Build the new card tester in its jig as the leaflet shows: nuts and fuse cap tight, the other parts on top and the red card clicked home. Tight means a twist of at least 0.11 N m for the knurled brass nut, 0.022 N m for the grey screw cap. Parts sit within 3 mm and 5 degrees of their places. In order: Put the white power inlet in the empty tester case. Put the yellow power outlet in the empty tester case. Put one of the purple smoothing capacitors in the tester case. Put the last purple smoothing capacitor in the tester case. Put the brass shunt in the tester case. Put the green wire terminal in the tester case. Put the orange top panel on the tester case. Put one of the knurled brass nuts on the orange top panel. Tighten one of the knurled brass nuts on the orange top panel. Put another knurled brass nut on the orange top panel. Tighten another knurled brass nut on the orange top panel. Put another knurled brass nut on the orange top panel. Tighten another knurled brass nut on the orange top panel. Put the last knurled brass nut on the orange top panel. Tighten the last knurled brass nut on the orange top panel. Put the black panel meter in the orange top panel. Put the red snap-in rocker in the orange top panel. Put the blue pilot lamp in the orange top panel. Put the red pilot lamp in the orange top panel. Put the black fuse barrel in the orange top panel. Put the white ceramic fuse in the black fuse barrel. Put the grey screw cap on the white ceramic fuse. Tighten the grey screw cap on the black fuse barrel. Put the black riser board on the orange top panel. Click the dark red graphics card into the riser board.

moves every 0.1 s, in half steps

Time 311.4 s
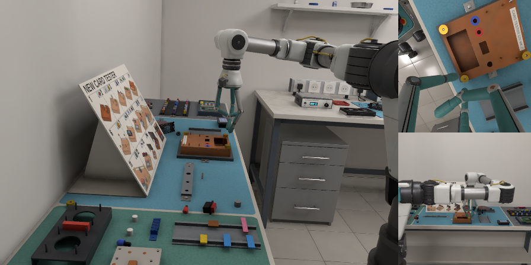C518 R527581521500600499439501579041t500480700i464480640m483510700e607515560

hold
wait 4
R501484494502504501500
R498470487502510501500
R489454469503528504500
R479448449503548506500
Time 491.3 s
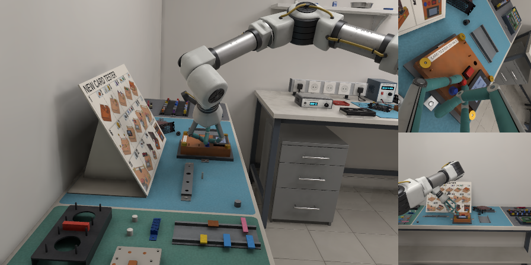C518 R511584501505570571591468525031t500488700i464479640m490507700e574491493

R501504498
R502504496
hold
R504500497
hold
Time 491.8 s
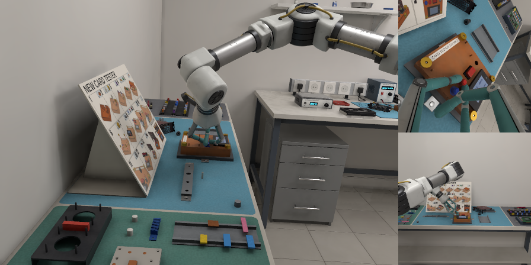C518 R511585501505570571591468525031t500488700i464479640m490507700e573492493

hold
hold
Rt500498500m498501500
Rt500498499m498501499
hold
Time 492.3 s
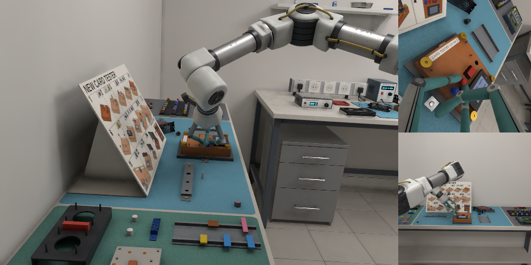C518 R511585501505570571591468525032t500485700i464479640m490507699e573492493

Rt500498499m497501500
Rt500497500m495502502
Rt500496501
Rt500495501
Rt500495502m494502502
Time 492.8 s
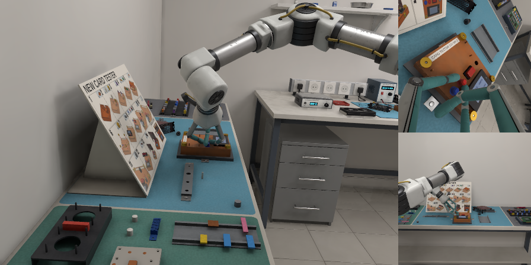C518 R511585501505570571591468525035t500482700i464479640m490507699e573492493

Rt500495501
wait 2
Rm496503501
hold
Rt500498501m496504501
R502498496
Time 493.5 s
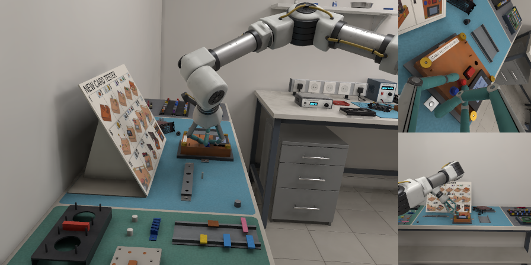C518 R511584501505570571591468525036t500481700i464479640m489507699e573492493

R501490494t500499501m496505502
R501482489
R502476488t500499500m496504501
R502474488t500501499
Rm499499499
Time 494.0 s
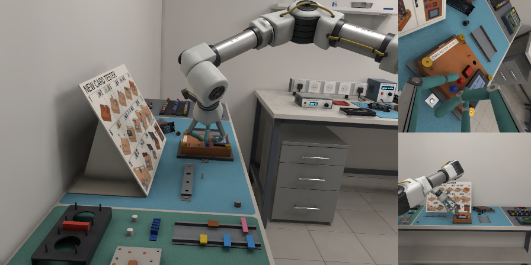C518 R511581499505570571591468525040t500480700i464479640m485512700e574490493

Rt500502499m500497499
hold
hold
R503494499496500500500i528516544m499500500
R502494501488500501500i552530560
R502490505474500502500i548528549
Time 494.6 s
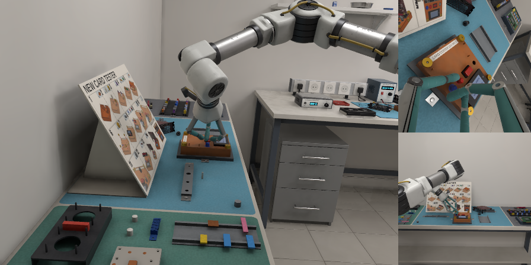C518 R511581499505571570591468525030t500482700i476486667m485509700e575490493

R503490511461500502500
R503490515448500504500
R504490518439500504500
R503488520436500505500
R503488520435500504500
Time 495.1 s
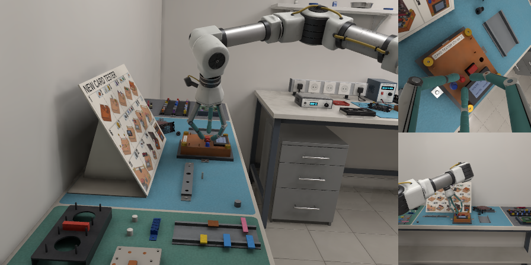C518 R511580500503592539592482535023t500482700i515509699m484509700e588492508

R502490517439500504500
R503492515445500505500
R501494512459500506500
R503496508471500503500
hold
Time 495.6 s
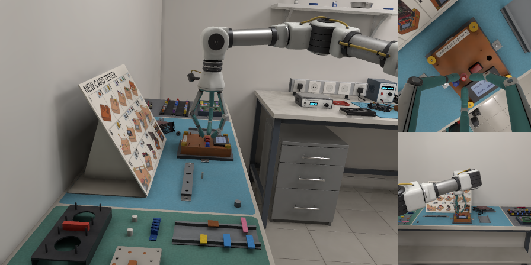C518 R511580502500600503592499539023t500482700i515509699m484509700e598500517

hold
hold
hold
R502500496t500503500i498499500m503498500
R503504495t500506500i496497500m505497500
hold
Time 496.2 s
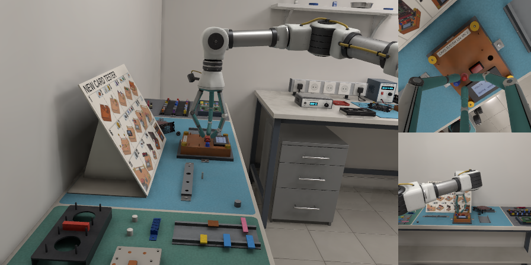C518 R511580501500600500592500539018t500485700i514508699m486508700e599500518

Rt500506500i496498500m505497500
Rt500506500i496498500m505497500
Rt500506500i496498500m505497500
R502500496t500506500i496498500m505497500
R501502498t500505500i496498500m505497500
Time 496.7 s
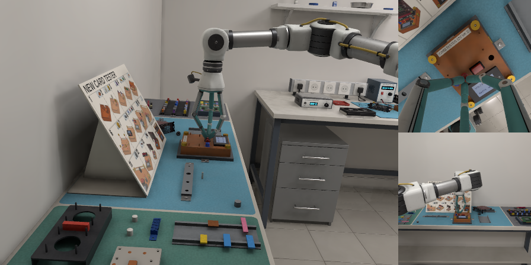C518 R511581501500600500592500539002t500494700i508504699m494504700e599500518

R501508498i496498500
R501512498i496497500
R504516497t500505498i496497498m505496497
R504516497t500507497i494496497m508495496
R504516497t500510496i490494495m512493495
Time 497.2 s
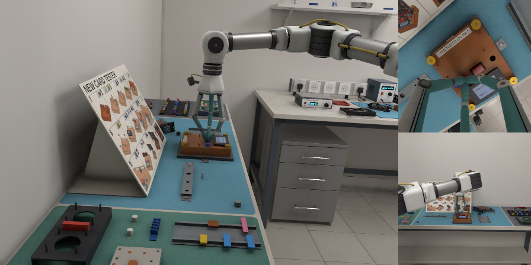C518 R511583501500600500592500539000t500496700i506504700m495504700e599501518

R503518499
Ri490494496
hold
R503516499
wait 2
R503518499
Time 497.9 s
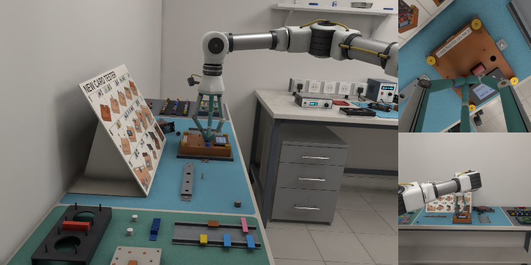C518 R511583501500600500592500539000t500496699i506504699m495504700e598502518

R503520499
R504524500
R504528500
R504530500
R504532500
hold
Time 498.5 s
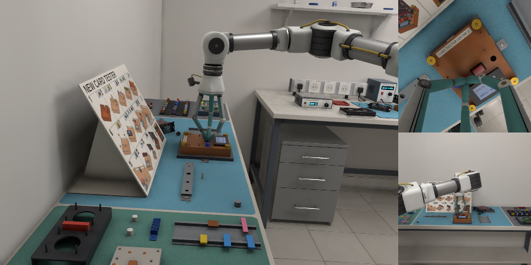C518 R511583501499600500592501539000t500497699i506504699m495504699e598502518

hold
hold
R504526500t500506498i492494497m509493497
R504518500t500498500i498498499m501497499
R504504500t500489500i506503500m493502500
R504488500t500487501i509505501m490505501e506488501
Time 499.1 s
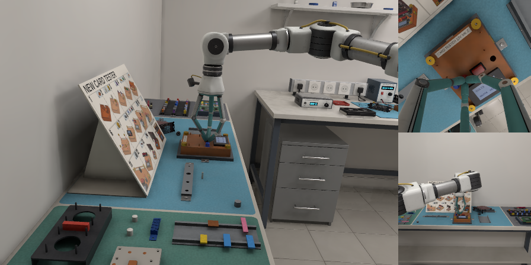C518 R511584501500600500592500539006t500491699i509505699m492505699e598502518

R504468497t500486501i510505501m489506501
R503450495i505503500m494503500
R504454493t500499500i501501500m498501500
R503470495i499500500m501499500
R500482496
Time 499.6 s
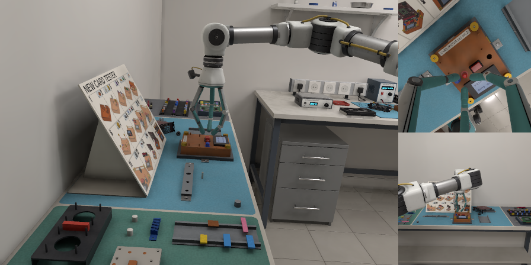C518 R511577501500600500592500539023t500482700i515509699m485509700e599498517

hold
hold
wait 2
Rt500498500i490494497m498502500
hold
Rt500498500i490494496m498501500
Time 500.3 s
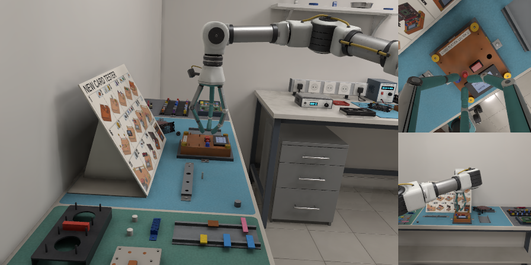C518 R511576501500600500592500539018t500481700i508505697m484510700e599498517

Ri491494496
R503498499i491494496
Ri491495495
Ri491495495
Ri491495495
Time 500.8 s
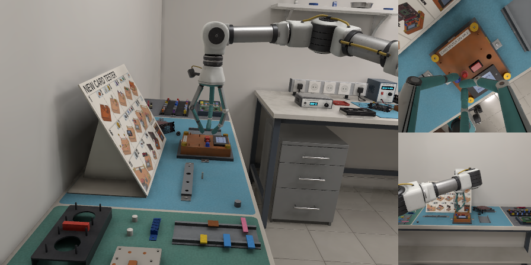C518 R511576501500600500592500539018t500480700i494497690m483510700e599498517

Ri491495495
Ri491495494
Ri492495494
Ri492495494
Ri492495494
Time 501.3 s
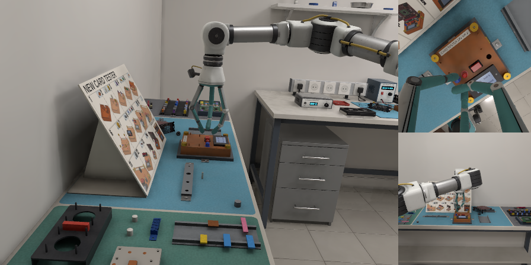C518 R511576501500600500592500539027t500480700i482489683m483510700e599498517

Rt500494500i499500497m494504500
Ri494497495
Rt500494500i495498495m495503500
Rt500498500i494497494
Ri497498496
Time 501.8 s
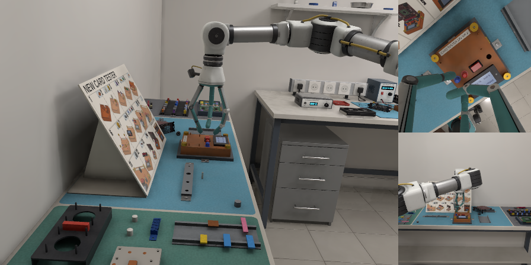C518 R511576501500600500592500539043t500474700i473485675m477513700e599498517

Ri498499496
Ri498499496
hold
Ri499499497
Ri499499496
hold
Ri499499496
Ri499499496
Ri499499496
Rt500493500i500500497m494503500
Ri499500496
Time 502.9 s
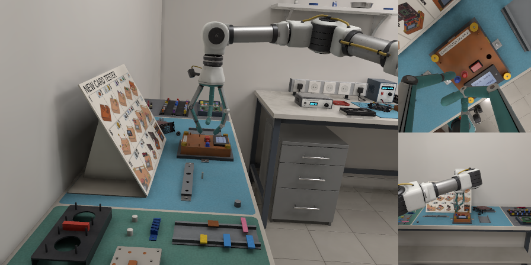C518 R511576501500600500592500539048t500473700i468481661m477513700e599498517

Ri499499496
Ri498499496
Ri498499496
Ri499500496
Ri499500496
Ri500500497
Ri499500496
Ri500499496
Ri499499496
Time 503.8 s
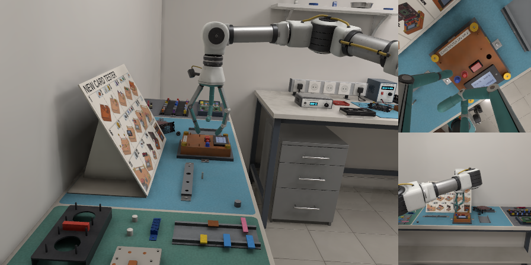C518 R511576501500600500592500539058t500466700i465480650m471516700e599498517

Ri500499496
Ri499500496
Ri500500496
Rt500507500i500500496m507496500
Ri500500496
Rt500507500m507496500
Rt500507500m506496500
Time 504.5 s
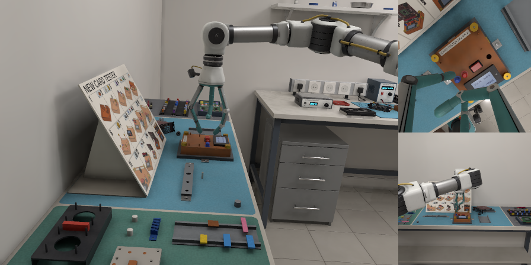C518 R511576501500600500592500539049t500473700i464479640m478513700e599498517

Rt500507500m505497500
hold
hold
hold
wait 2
R501482498502506501500
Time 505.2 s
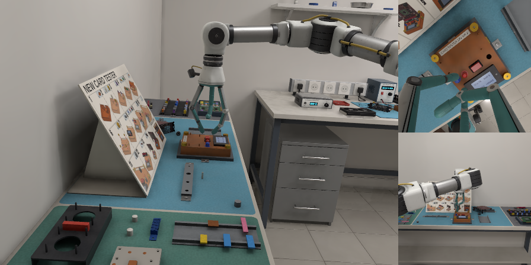C518 R511576501500600500592500539041t500480700i464479640m483510700e599498517

R497470501504516502500
R491470509508536502500
R483482516512556502500
R476498524518580505500
R471508530523600508500
